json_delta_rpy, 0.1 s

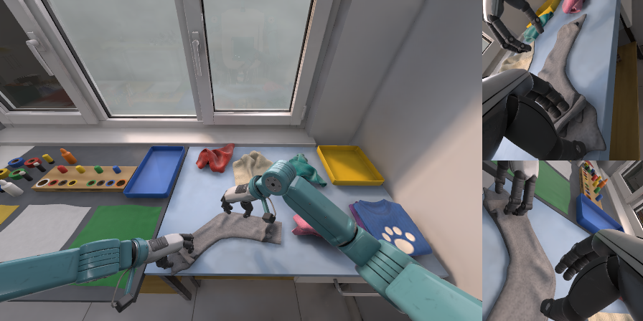R 479 13 793, 0 0 -100, 34 94 0, 40, tips 15 19 124, 21 74 125, 4 75 126. L 367 186 730, 6 -6 -100, -65 75 -9, 47, tips 15 -16 125, 21 -77 125, 4 -78 125. Base. Head 0 43. Camera 177 0 1303, 73 0 -68, 0 -100 0

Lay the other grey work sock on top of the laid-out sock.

{"right": {"grip": 0.41}}
